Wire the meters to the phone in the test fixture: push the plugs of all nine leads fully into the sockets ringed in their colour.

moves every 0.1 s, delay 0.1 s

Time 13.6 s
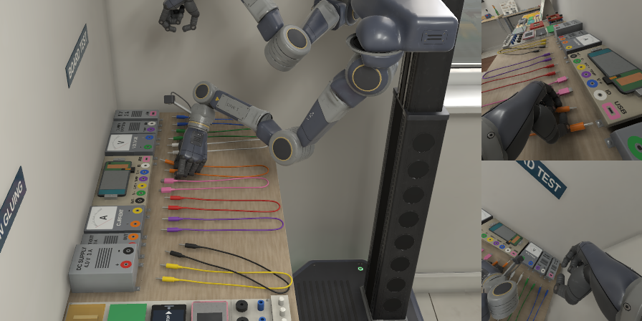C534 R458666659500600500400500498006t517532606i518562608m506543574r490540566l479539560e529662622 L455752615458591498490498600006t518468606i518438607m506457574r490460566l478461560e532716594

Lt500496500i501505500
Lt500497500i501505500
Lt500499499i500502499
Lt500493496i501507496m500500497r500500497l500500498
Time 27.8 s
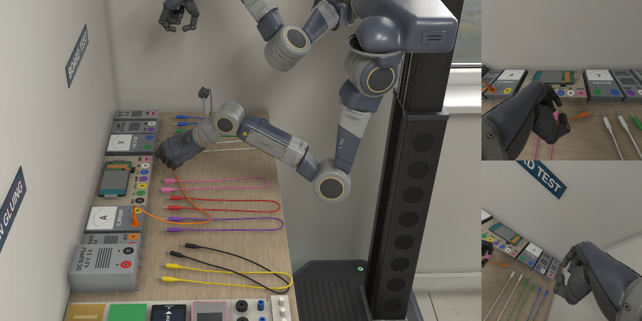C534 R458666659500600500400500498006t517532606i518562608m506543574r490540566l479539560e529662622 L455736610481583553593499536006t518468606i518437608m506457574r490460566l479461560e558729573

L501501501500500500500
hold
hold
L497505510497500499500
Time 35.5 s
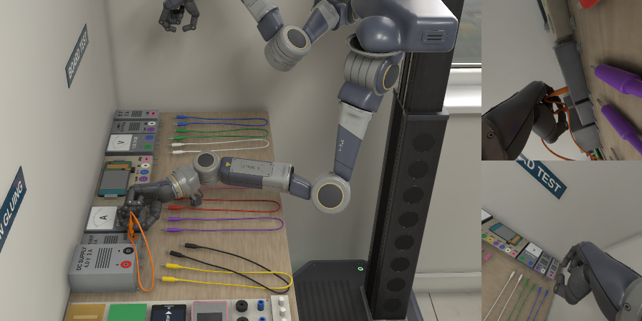C534 R458666659500600500400500498006t517532606i518562608m506543574r490540566l479539560e529662622 L435736535465535413593506464000t517464606i518444608m506455562r490457556l478458551e552722552

Li503514492
L502505500t502487493i501515491
hold
hold
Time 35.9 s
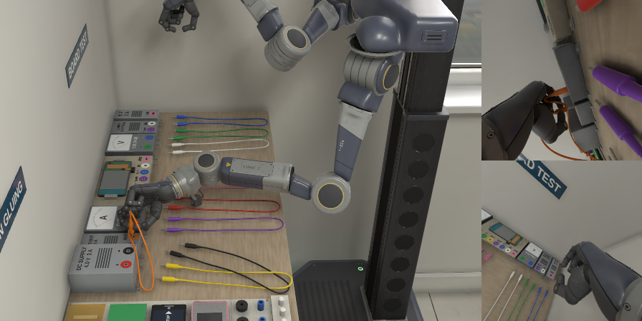C534 R458666659500600500400500498006t517532606i518562608m506543574r490540566l479539560e529662622 L435737535465535413593506464000t515463606i519443609m506455562r490457556l478458551e553722552

L501502500
L501495500
L501488501
L501487501t503488493i502513492
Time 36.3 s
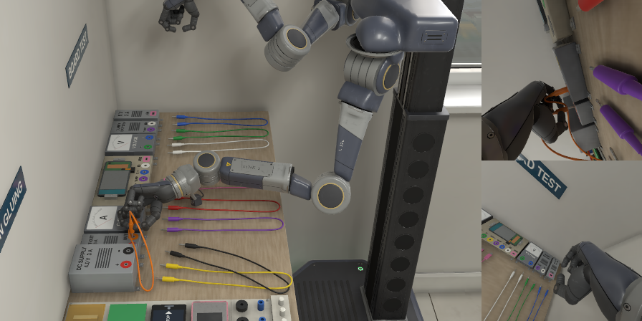C534 R458666659500600500400500498006t517532606i518562608m506543574r490540566l479539560e529662623 L435736535465536413593505464000t516463606i519444609m506455562r490457556l478458551e552722552

L502492501t502492496i501509495
Lt502493497i501507496
hold
hold
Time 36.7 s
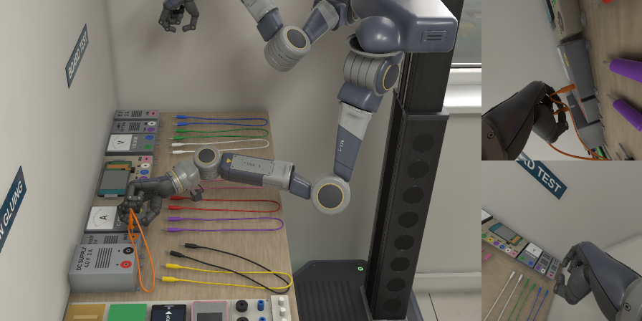C534 R458666659500600500400500498006t517532606i518562608m506543574r490540566l479539560e529662622 L435733535465536413593505465000t517464606i519444609m506455562r490457556l478458551e552722551

hold
L500501500500500499500
L499503499
L499504500500500499500
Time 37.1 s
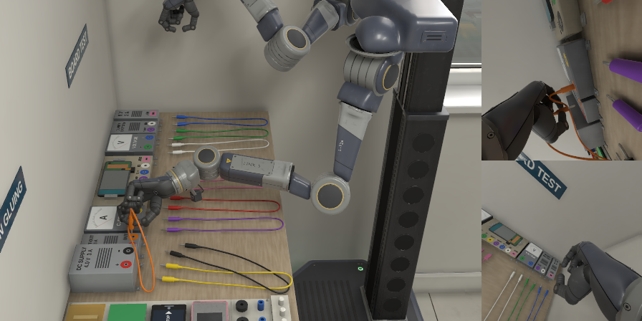C534 R458666659500600500400500498006t517532606i518562608m506543574r490540566l479539560e529662622 L435734535465536413593505464000t517464606i518444609m506455562r490457556l478458551e552722551

L500503501
L501503501
L501503501
L502503502
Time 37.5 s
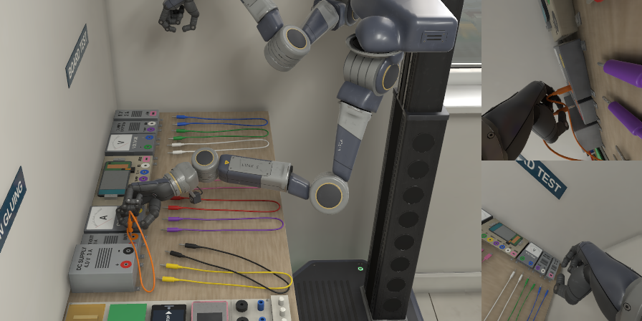C534 R458666659500600500400500498006t517532606i518562608m506543574r490540566l479539560e529662622 L434735535466536413593504465000t517464606i518444609m506455562r490457556l478458551e552721551

L502501503
L501500501
L500500498
L500501499
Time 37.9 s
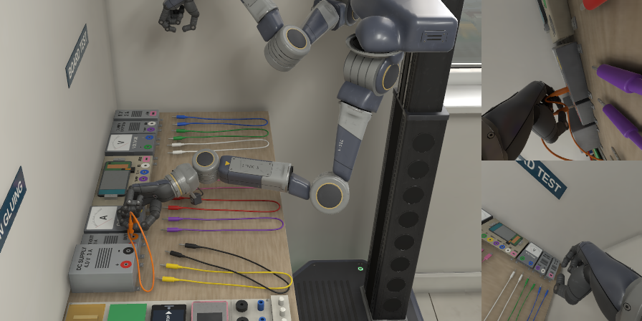C534 R458666659500600500400500498006t517532606i518562608m506543574r490540566l479539560e529662622 L434736535466536413593504464000t517464606i518444609m506455562r490457556l478458551e552722552

L501502502
L502502502t502492496i502509495
L502503500t502490495i502510494
Lt502489494i502511493
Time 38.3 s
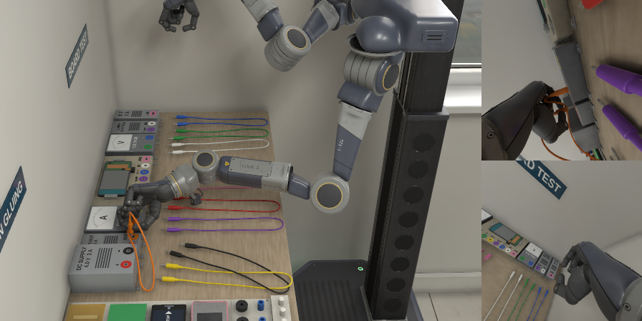C534 R458666659500600500400500498006t517532606i518562608m506543574r490540566l479539560e529662622 L434737535465536413593504464000t517464606i519444609m506455562r490457556l478458551e552722552

Lt502487493i502513492
Lt503486492i503514491
Lt503486492
Lt503488493i501513492
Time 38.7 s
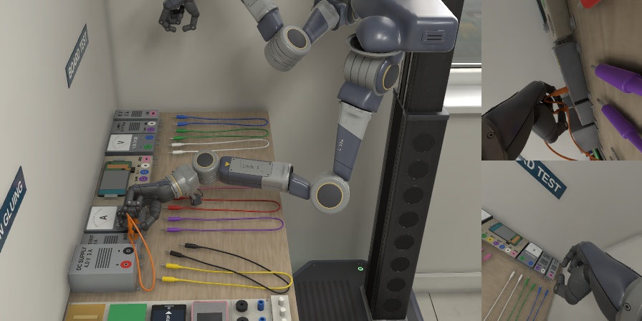C534 R458666659500600500400500498006t517532606i518562608m506543574r490540566l479539560e529662622 L434737535466536413593504465000t517463606i520444609m506455562r490457556l478458551e552722552

Lt503486493i502514491
Lt504482490i504517488
L501500502503500501500t504477485i505522483
L501500502505500502500t504477484i505522482
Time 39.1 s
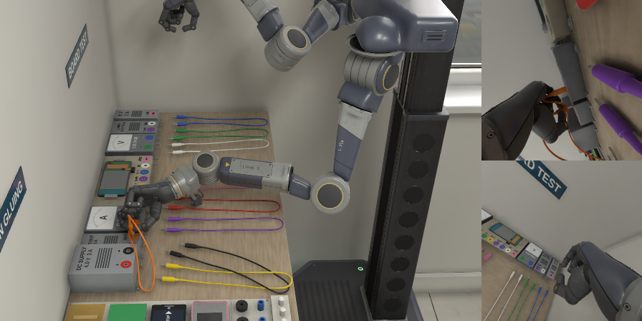C534 R458666659500600500400500498006t517532606i518562608m506543574r490540566l479539560e529662622 L435737535466536413593504464000t516463606i519444609m506455562r490457556l478458551e552722552

L502501502505500501500t505476484
L501501503504500501500i505523482
L501504503
L501507503
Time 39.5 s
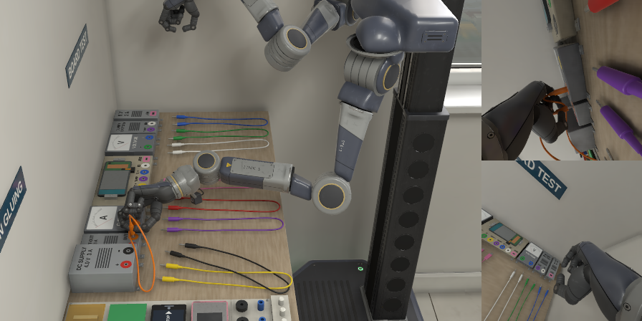C534 R458666659500600500400500498006t517532606i518562608m506543574r490540566l479539560e529662622 L435738535465542416593508465000t516463606i519444609m506455562r490457556l478458551e553722552

L501509502
L502511502
L501511501
L501514501e501500498
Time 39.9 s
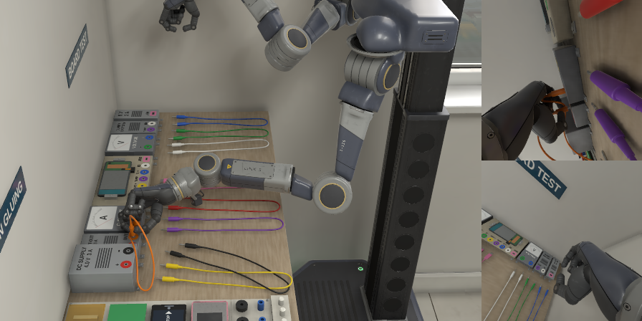C534 R458666659500600500400500498006t517532606i518562608m506543574r490540566l479539560e529662622 L435739535465541416593509465000t515463606i519443609m506455562r490457556l478458551e553723553

L502515500
L502516499
L502516500
L502518500
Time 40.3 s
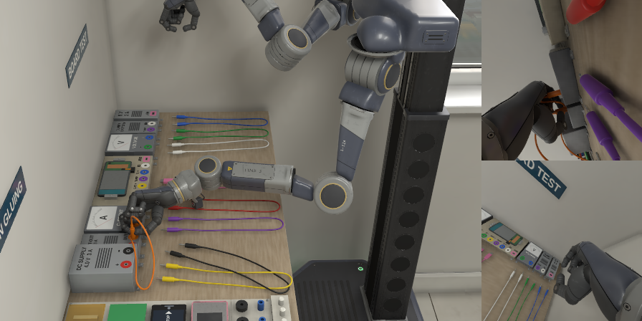C534 R459666659500600500400500498006t517532606i518562608m506543574r490540566l479539560e529662623 L435741536464541416593509465000t514462605i518443609m506455562r490457556l478458551e554723552

L502518499501500498500
L501516499
L500509500
L499502500
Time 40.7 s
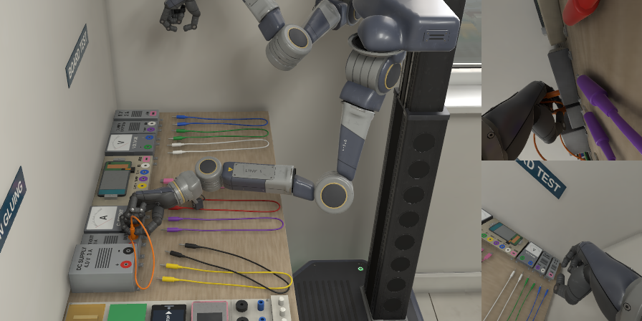C534 R459666659500600500400500498006t517532606i518562608m506543574r490540566l479539560e529662623 L435742536464541416593510464000t513462605i518443609m506455562r490457556l478458551e554723552

L499501500
hold
hold
L500501500t507477485
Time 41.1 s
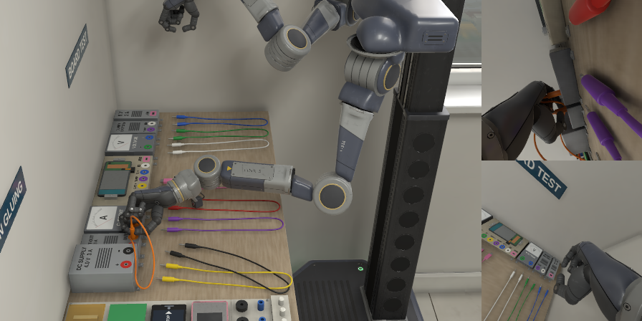C534 R458666659500600500400500498006t517532606i518562608m506543574r490540566l479539560e529662623 L435741536465542416593508465000t514463605i519443609m506455562r490457556l478458551e553723552

L500499501t506485491i504516488m500501503r500501502l500501501
L502496507t504498499i500502495m500501506r500502506l501502506
L505491513t503507501i499492498m500501509r500503506l500501505
L506482516t503509502i499491499m500501506r500501507l500501504
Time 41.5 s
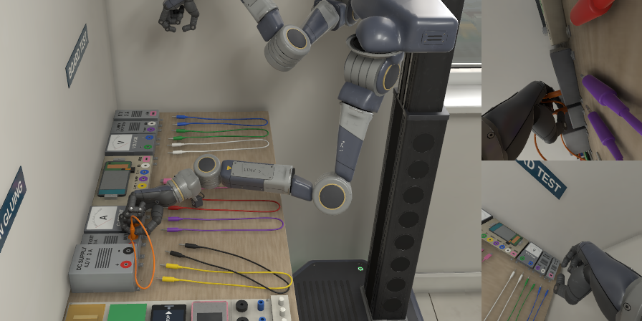C534 R458666659500600500400500498006t517532606i518562608m506543574r490540566l479539560e529662623 L435741536465542416593508465000t515463606i518443609m506456566r490459559l478459553e553723552

L506476515m500500504
L505480510t501503500m500500504l500500502
L503487506t500500499m500500505r500500501
L502493503l501500502
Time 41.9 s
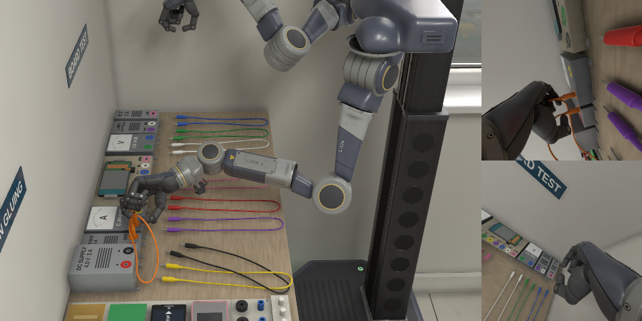C534 R458666659500600500400500498006t517532606i518562608m506543574r490540566l479539560e529662622 L437734541465542416593508465011t518472607i517434608m506456574r490460565l478460557e554723553

L501497502i500501499m499499502
Li500502499m499500501
Lm499500500l500501501
hold
L502497502500499500500m500500499
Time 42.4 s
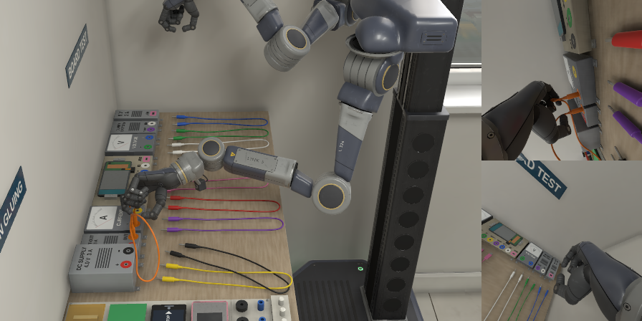C534 R458666659500600500400500498006t517532606i518562608m506543574r490540566l479539560e529662622 L437732541465542416593508465011t518471607i517434608m506457577r490460566l479461560e553723553

L505490505504496499500i500502499
L509482510508491498500m501500499
L513476514512486497500m500500498
L515476518515482496500
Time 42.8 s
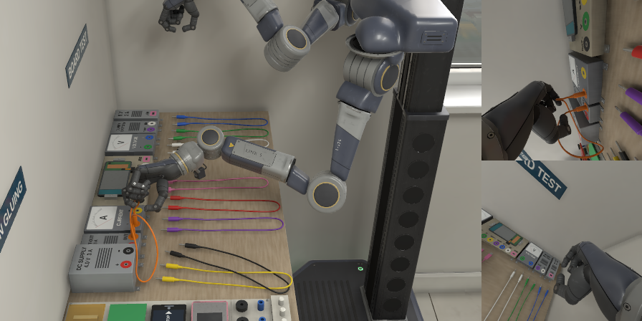C534 R458666659500600500400500498006t517532606i518562608m506543574r490540566l479539560e529662622 L441726545477552418597509478010t518471606i518435607m506457575r490460566l479461560e548721554

L512482519517481497500
L509489518517480498500i500500501
L508494516517480499500i500499501
L507496516517480500500
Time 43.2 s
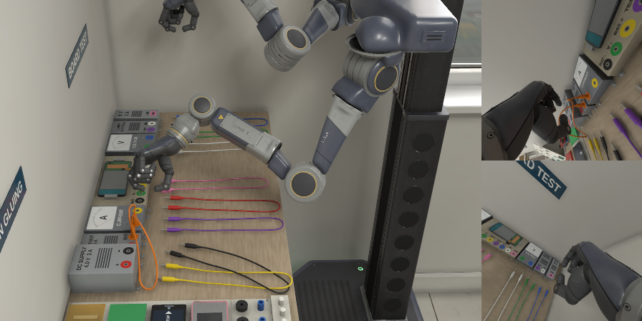C534 R458666659500600500400500498006t517532606i518562608m506543574r490540566l479539560e529662622 L446722553501572431599507509010t518471606i518436608m506457574r490460566l479461560e535716558

L507497516517480502500
L507497516517481504500e484491509
L508498515516481505500
L508498514516480506500
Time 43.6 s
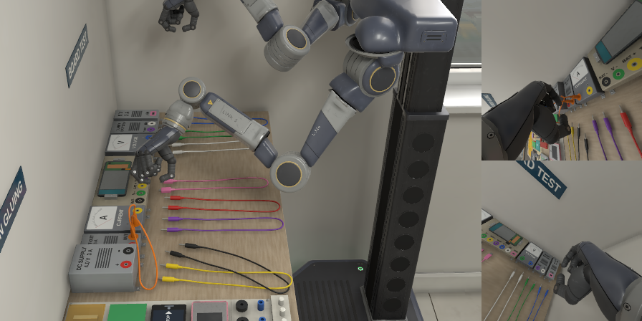C534 R458666659500600500400500498006t517532606i518562608m506543574r490540566l479539560e529662622 L449722559513586451593506535010t518471606i518435608m506457574r490460566l479461560e529713561

L508498515516481507500
L509498515515481508500
L510499516514481509500
L510499516513480511500
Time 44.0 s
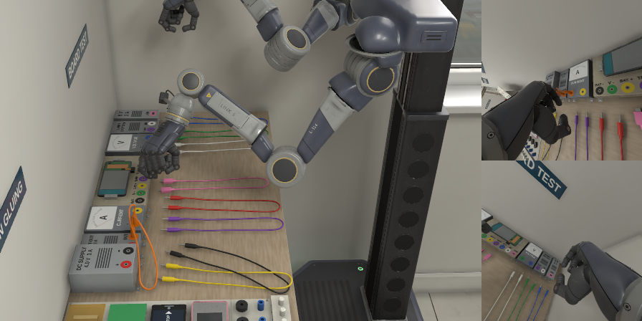C534 R458666659500600500400500498006t517532606i518562608m506543574r490540566l479539560e529662622 L453722568513597480576503565010t518471606i518435608m506457574r490460566l479461560e527713567

L510499515512480512500
L510498515512481512500
L510499516511481513500
L510500517509481514500
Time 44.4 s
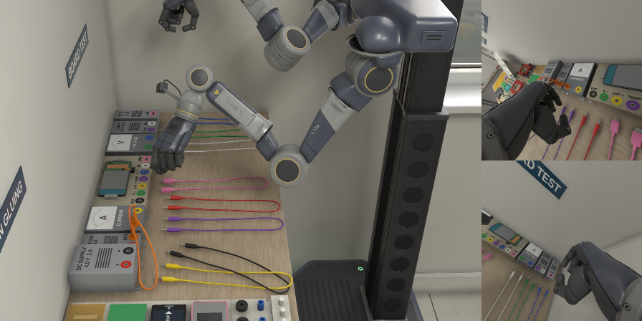C534 R458666659500600500400500498006t517532606i518562608m506543574r490540566l479539560e529662622 L456721575497600500553502585010t518471606i518435608m506457574r490460566l479461560e531717572

L511501517507481515500
L512503518506481516500
L512506519506480517500
L512510520506480517500
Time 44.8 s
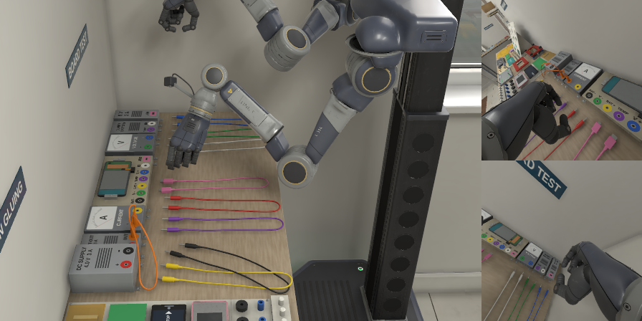C534 R458666659500600500400500498006t517532606i518562608m506543574r490540566l479539560e529662622 L460723583472596506526502597010t518471606i518435608m506457574r490460566l479461560e537721577

L512518521505481517500
L512525522503481516500
L511526520502484514500
L509523516501487511500
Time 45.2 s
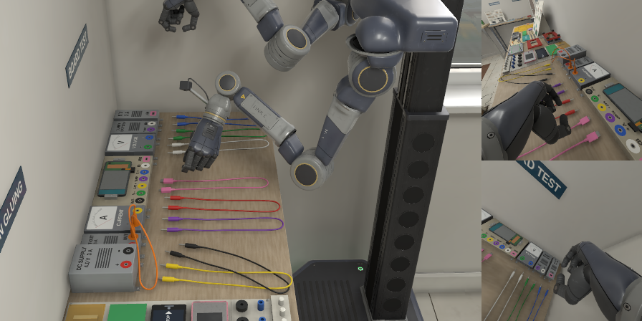C534 R458666659500600500400500498006t517532606i518562608m506543574r490540566l479539560e529662622 L464732591449586500499499600010t518471606i518435608m506457574r490460566l479461560e547726581

L506517511500491508500
L504510507500495505500
L502504503
hold
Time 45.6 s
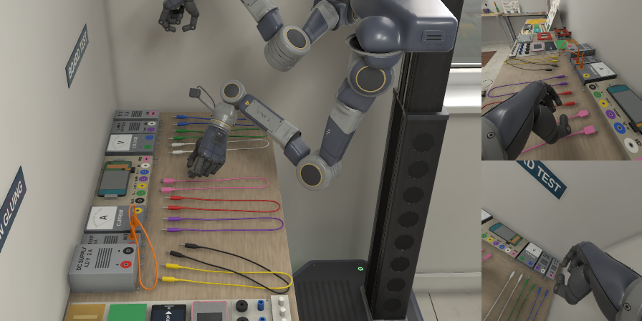C534 R458666659500600500400500498006t517532606i518562608m506543574r490540566l479539560e529662622 L465737595443582495490499599010t518471606i518435608m506457574r490460566l479461560e549726582

hold
L501499500
L499500500
L491505499500500497500
L482512498501500493500
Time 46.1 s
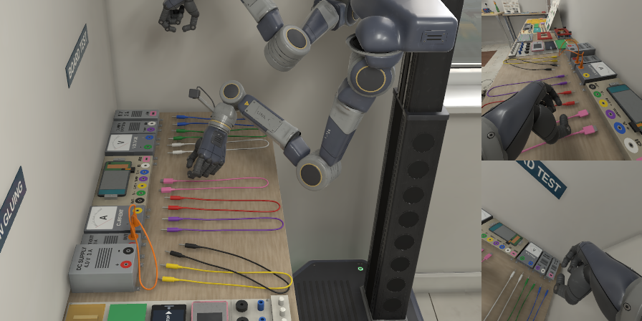C534 R458666659500600500400500498006t517532606i518562608m506543574r490540566l479539560e529662622 L465738594443582495490499599010t518471606i518435608m506457574r490460566l479461560e549726582

L472519497502500490500
L468523496502501488500e468485503
L477523497501501492500
L490519499500500497500
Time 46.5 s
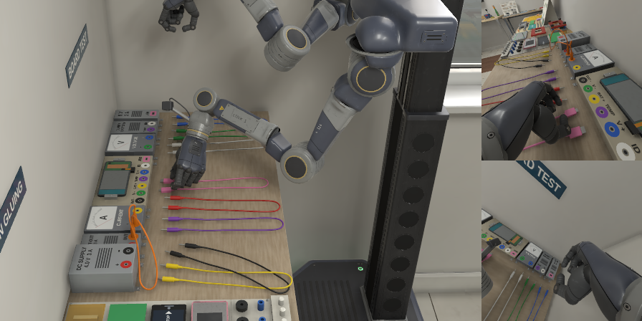C534 R458666659500600500400500498006t517532606i518562608m506543574r490540566l479539560e529662622 L453747593456590497490498599010t518471606i518435608m506457574r490460566l479461560e539722584

L499514501500500499500
L502509501
hold
Li499499501
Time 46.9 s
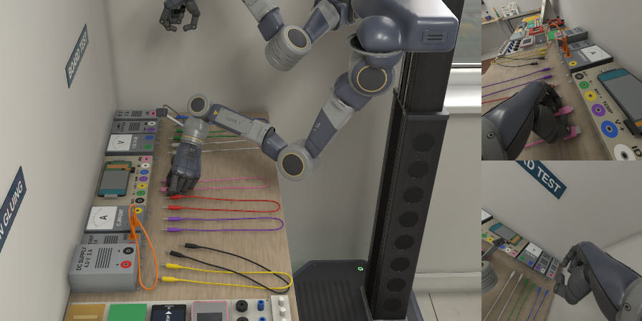C534 R459666659500600500400500498006t517532606i518562608m506543574r490540566l479539560e529662622 L451751593457590496490499599010t518471606i518436607m506457574r490460566l479461560e537721584

hold
L502508499i498498502
Li498497502
L503508498i498496502
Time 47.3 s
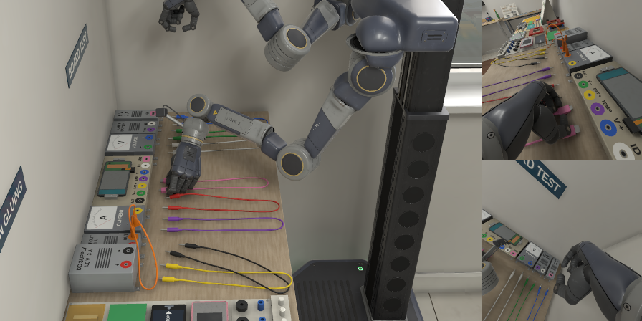C534 R458666659500600500400500498006t517532606i518562608m506543574r490540566l479539560e529662623 L451751593457590496490500600009t518471606i518438607m506457574r490460566l479461560e536720585

L504508496
L504508497i498495503
L503508502
L502508502i498495503
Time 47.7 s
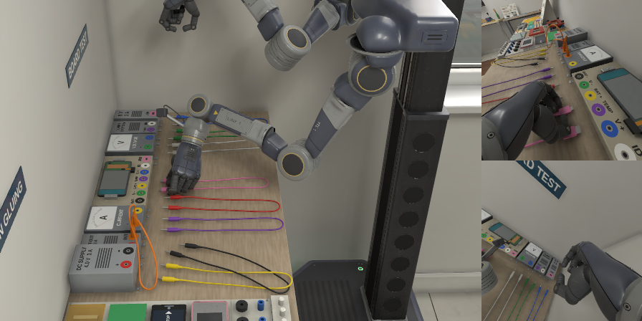C534 R458666659500600500400500498006t517532606i518562608m506543574r490540566l479539560e529662623 L451751593457590496490500600009t518471606i518437607m506457574r490460566l479461560e537721584

L502508496i498495502
hold
L503508497i498495502
hold
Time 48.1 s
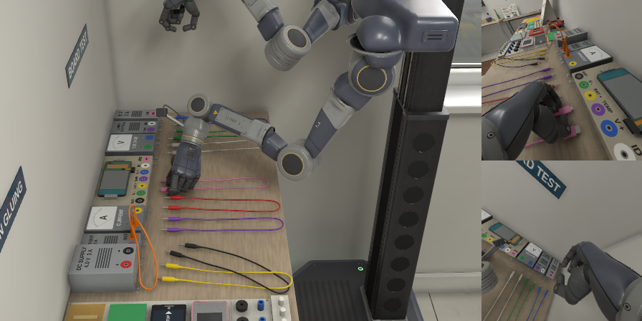C534 R458666659500600500400500498006t517532606i518562608m506543574r490540566l479539560e529662623 L451751593457590495490500599010t518471606i517435608m506457574r490460566l479461560e537721585

L503508500
hold
Li498498502
hold
L501503499
L497495498i498499502
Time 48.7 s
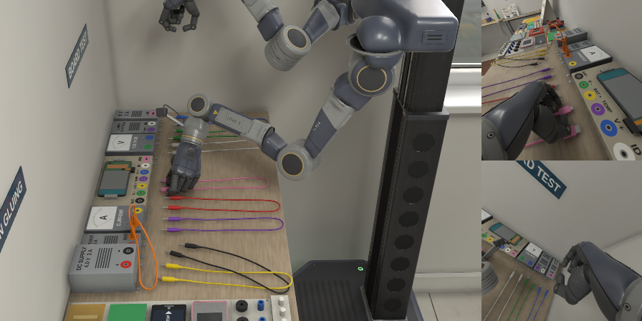C534 R458666659500600500400500498006t517532606i518562608m506543574r490540566l479539560e529662623 L451750593458590496490500600011t518471606i517434609m506457574r490460566l479461560e536720585

L495496498
L497503499i500502499
L500508500
L501507501i501502498
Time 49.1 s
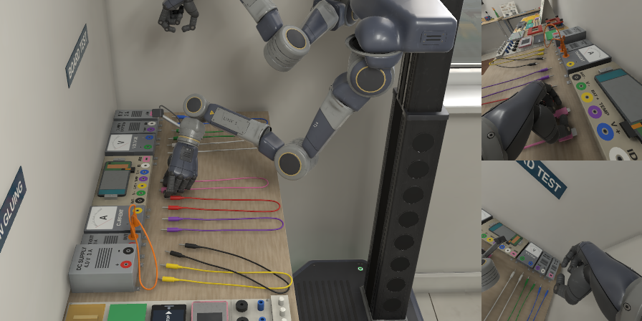C534 R458666659500600500400500498006t517532606i518562608m506543574r490540566l479539560e529662622 L449751592458591497490499599011t518471606i517434609m506457574r490460566l479461560e535720585

L502505501
Lt499500500i500501499m501499500
L501505500i500501499
hold
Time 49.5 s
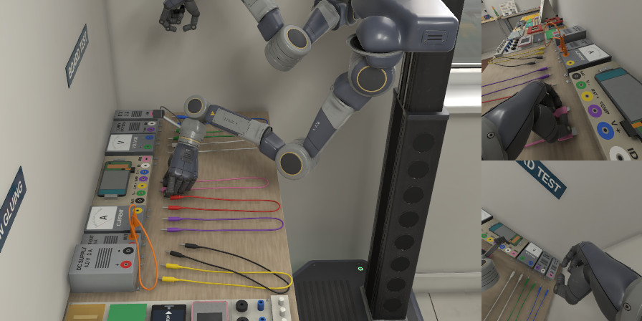C534 R458666659500600500400500498006t517532606i518562608m506543574r490540566l479539560e529662622 L449751593457590497490498599009t518470606i518435607m507457574r490460566l479461560e535720585

hold
Lt499496501i500504501
hold
Li500504500
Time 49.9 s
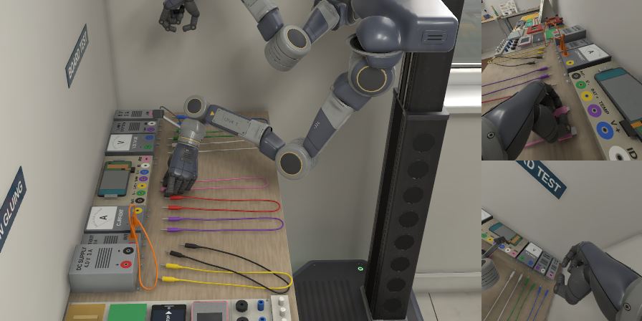C534 R458666659500600500400500498006t517532606i518562608m506543574r490540566l479539560e529662623 L449752593457590497490498599007t519469606i518437608m507456574r490460566l479461560e535720585

Lt499497500i501505500
Li501505500
Lt499501499i500501499
L502503500t499499499i500501498m500500498r500499498l500499498
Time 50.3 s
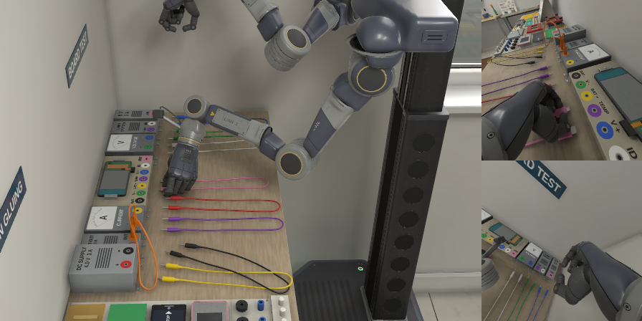C534 R458666659500600500400500498006t517532606i518562608m506543574r490540566l479539560e529662623 L449752593457590498490498599004t519468607i518441608m507456574r490460566l479461560e536720585

L505499501t499499499m500500497r500500497l501500497
L510495501t499497499i501503499m500500497r500500497l501500497
L516494503m500500497r500500497l500500498
L519496504i500503499r500499498l500499498
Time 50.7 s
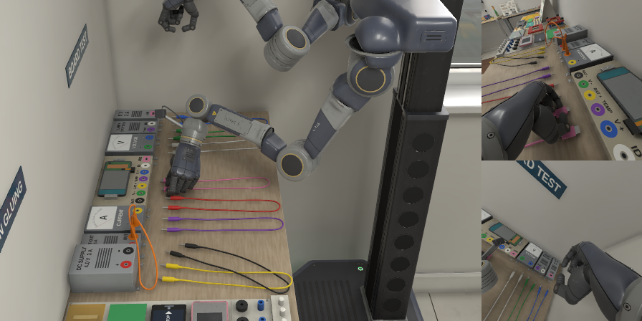C534 R458666659500600500400500498006t517532606i518562608m506543574r490540566l479539560e529662622 L453751593458591497490498599004t518467606i519440608m507456570r490460562l479461557e538721584

L521499504t500498499m500500498
L520500504
L518501503
L515503503
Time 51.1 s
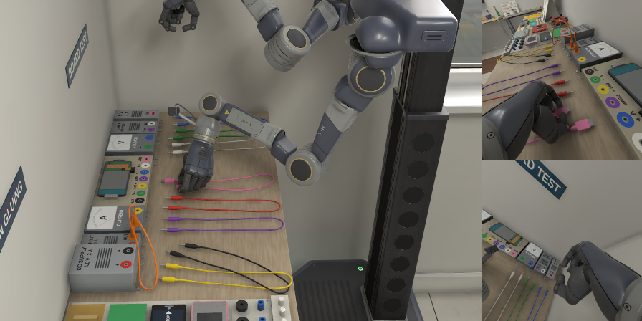C534 R458666659500600500400500498006t517532606i518562608m506543574r490540566l479539560e529662622 L460751595458591497490498599004t518467606i518440608m507456568r490459561l479460555e542724584

L509507502
L504509500
L502508500
hold
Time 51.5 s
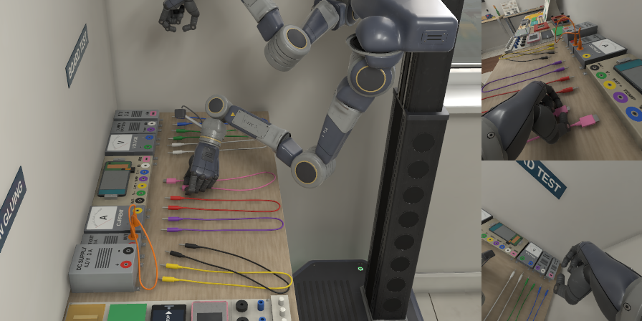C534 R458666659500600500400500498006t517532606i518562608m506543574r490540566l479539560e529662622 L463752595457590497490498599004t519467606i518440607m507456568r490459561l479460555e546725583

hold
hold
Lt498500500i500501500m500500501r500500501l500500501
Lt499502501i500497501m499500504r500500502l500500502
Lt498504501i499495501m499500505r500501505l500500503
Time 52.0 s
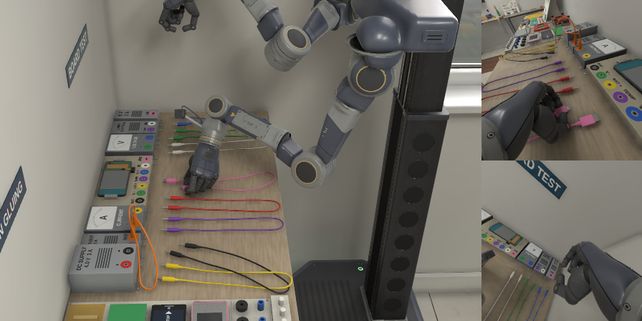C534 R458666659500600500400500498006t517532606i518562608m506543574r490540566l479539560e529662623 L463752595457590497490499599004t519467606i518440607m507456569r490459562l479460556e546725583

Lm500501504r500501503l500500502
Lt499504501i499494502m500500502r500500502
Lt499504501i499494502m500500501l500501501
L503502500t498504501
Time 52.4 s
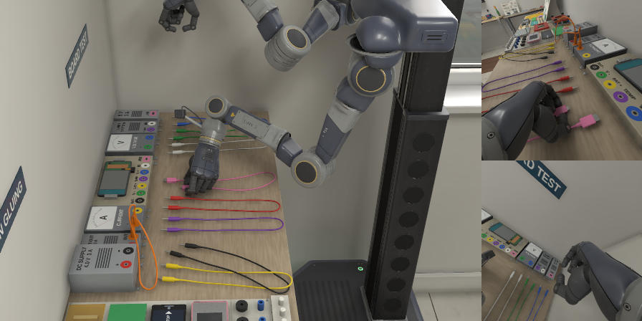C534 R458666659500600500400500498006t517532606i518562608m506543574r490540566l479539560e529662623 L463753595457590497490498599007t518469605i518438606m506457574r490460565l478460558e546725583

L505501500i499494503
L506501500t498502501i499495502
L507501500t500498500i500501500
Lt500493498i500507498m500500497r500500498l501500498
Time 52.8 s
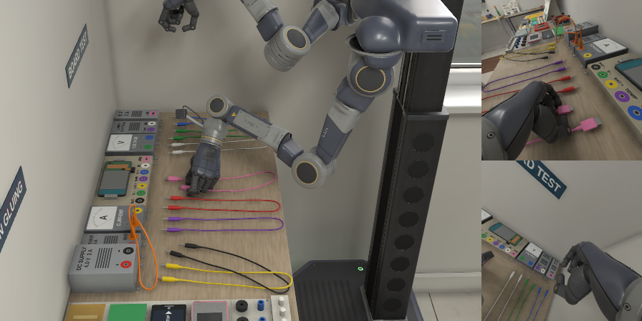C534 R458666659500600500400500498006t517532606i518562608m506543574r490540566l479539560e529662623 L464752595457590497490498599013t517473606i518433608m506457574r490460566l478461559e547726583

Lt501489496i502511496r500500497
Lt501490496i502510496m500500497l501499497
Lt500495499i500504499m500500497r500500497
L501500500t499500501i499500501m500500497r500500497l501500498
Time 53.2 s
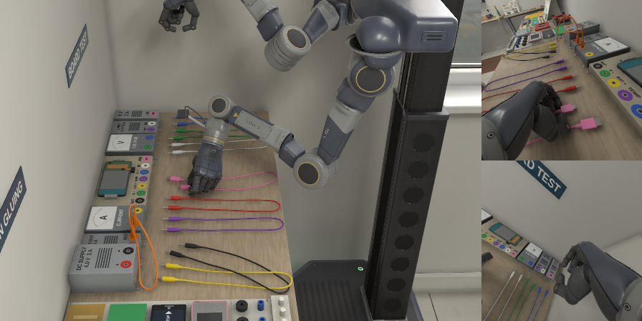C534 R458666659500600500400500498006t517532606i518562608m506543574r490540566l479539560e529662622 L465753595458591497490498599004t518467605i519440606m506457571r491460563l479461557e547726583

Lt500498500i500502500m500500497l500500498
Lt500495498i501505499m500500497r500500497l500500498
L501498500t500494497i501506498m500500497l500500498
L501494500t500494498m500500497r499499497l500499498
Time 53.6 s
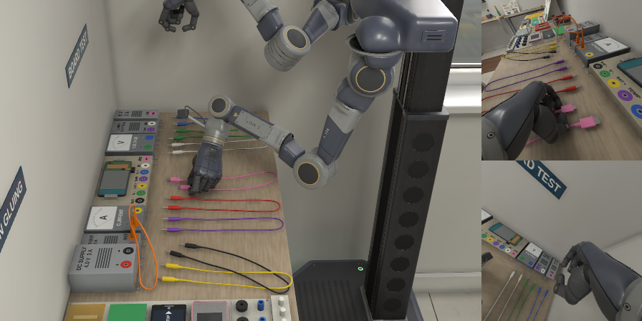C534 R458666659500600500400500498006t517532606i518562608m506543574r490540566l479539560e529662622 L465752595458591497490498599003t518467606i518440607m506457566r491460559l479460554e547726583

L500490500l500499498
L501488501t500497499i501503499m500499498
L501490501m500499500r500498500
L501492500i500503499m500499501l500500501
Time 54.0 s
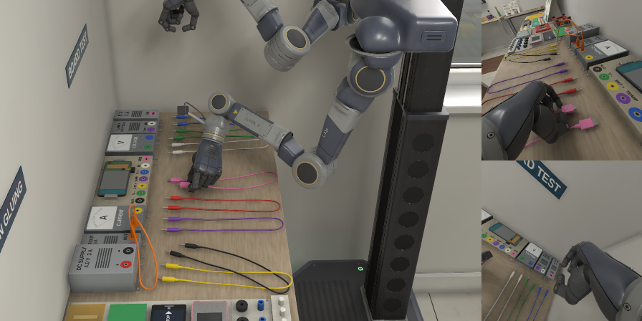C534 R458666659500600500400500498006t517532606i518562608m506543574r490540566l479539560e529662622 L465749595458591497490498599003t518466606i518440607m506456564r490459557l479459552e547725583

L501495500m500500502r500499501
hold
hold
L500505501
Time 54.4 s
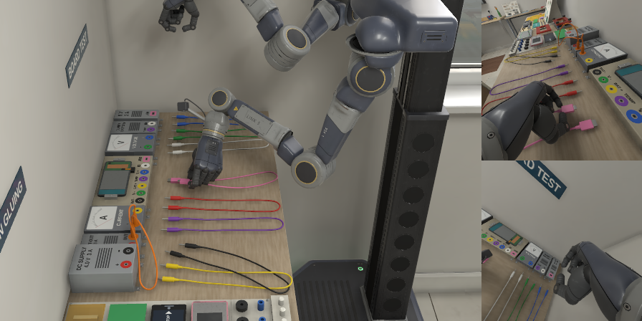C534 R458666659500600500400500498006t517532606i518562608m506543574r490540566l479539560e529662622 L465747595458591497490498599004t518466606i518440608m506456565r490458558l478459553e546725583

L500511501
L501512500
L501508500
L501504500
